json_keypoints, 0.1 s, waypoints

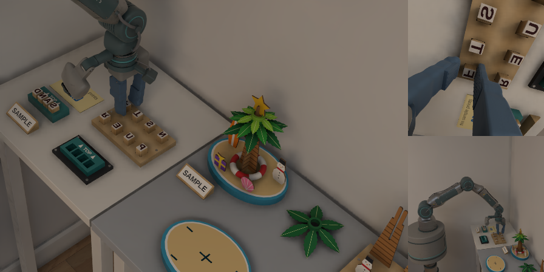R 670 6 848, 0 0 -100, -100 3 0, 28. Camera -76 -844 1928, 54 44 -71, 69 -72 9
{"arm": {"points": [670.0, 5.8, 968.5, 694.4, 5.1, 848.6, 646.4, 6.7, 848.4]}}

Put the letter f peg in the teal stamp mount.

{"arm": {"points": [669.7, 5.7, 968.8, 680.5, 5.7, 848.9, 660.4, 6.1, 848.8]}}
